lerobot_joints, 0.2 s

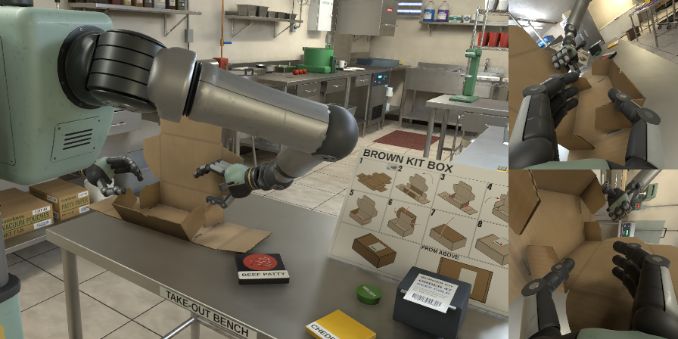R joints 67 52 -98 92 -14 39 51, 534 -71 120, 3 94 -33, 0 33 94, 58, tips 0 -38 144, 23 38 146, 0 38 147, -23 38 147. L joints 57 61 -102 92 4 59 104, 450 143 114, -4 -100 -6, -81 7 -58, 46, tips 0 32 145, 23 -31 147, 0 -31 146, -23 -31 146. Torso joints 756. Base. Camera -472 -739 546, 85 44 -30, 47 -88 5
{"right_j1.pos": 67.1, "right_j2.pos": 52.1, "right_j3.pos": -98.4, "right_j4.pos": 91.7, "right_j5.pos": -13.7, "right_j6.pos": 38.6, "right_j7.pos": 50.9, "right_grip.pos": 46, "right_thumb_x.pos": 0.0, "right_thumb_y.pos": -38.2, "right_thumb_z.pos": 144.4, "right_index_x.pos": 23.0, "right_index_y.pos": 37.7, "right_index_z.pos": 146.4, "right_middle_x.pos": 0.0, "right_middle_y.pos": 37.6, "right_middle_z.pos": 146.6, "right_ring_x.pos": -23.0, "right_ring_y.pos": 37.7, "right_ring_z.pos": 146.6, "left_j1.pos": 57.2, "left_j2.pos": 61.3, "left_j3.pos": -102.2, "left_j4.pos": 91.7, "left_j5.pos": 3.5, "left_j6.pos": 59.2, "left_j7.pos": 103.6, "left_grip.pos": 36, "left_thumb_x.pos": 0.0, "left_thumb_y.pos": 32.4, "left_thumb_z.pos": 145.0, "left_index_x.pos": 23.0, "left_index_y.pos": -30.9, "left_index_z.pos": 146.8, "left_middle_x.pos": 0.0, "left_middle_y.pos": -31.1, "left_middle_z.pos": 146.4, "left_ring_x.pos": -23.0, "left_ring_y.pos": -31.0, "left_ring_z.pos": 146.4, "t1.pos": 756.2, "forward.pos": 0.0, "left.pos": 0.0, "turn_left.pos": 0.0}

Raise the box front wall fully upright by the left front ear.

{"right_j1.pos": 66.2, "right_j2.pos": 51.4, "right_j3.pos": -98.8, "right_j4.pos": 90.4, "right_j5.pos": -13.4, "right_j6.pos": 39.0, "right_j7.pos": 50.6, "right_grip.pos": 66, "right_thumb_x.pos": 0.0, "right_thumb_y.pos": -63.8, "right_thumb_z.pos": 142.5, "right_index_x.pos": 23.0, "right_index_y.pos": 38.4, "right_index_z.pos": 146.4, "right_middle_x.pos": 0.0, "right_middle_y.pos": 37.9, "right_middle_z.pos": 146.6, "right_ring_x.pos": -23.0, "right_ring_y.pos": 38.1, "right_ring_z.pos": 146.0, "left_j1.pos": 55.5, "left_j2.pos": 58.1, "left_j3.pos": -98.9, "left_j4.pos": 86.9, "left_j5.pos": 1.4, "left_j6.pos": 60.8, "left_j7.pos": 112.1, "left_grip.pos": 37, "left_thumb_x.pos": 0.0, "left_thumb_y.pos": 33.5, "left_thumb_z.pos": 145.0, "left_index_x.pos": 23.0, "left_index_y.pos": -30.8, "left_index_z.pos": 146.9, "left_middle_x.pos": 0.0, "left_middle_y.pos": -31.5, "left_middle_z.pos": 146.5, "left_ring_x.pos": -23.0, "left_ring_y.pos": -31.7, "left_ring_z.pos": 146.6, "t1.pos": 755.2, "forward.pos": 0.1, "left.pos": 0.1, "turn_left.pos": 0.0}
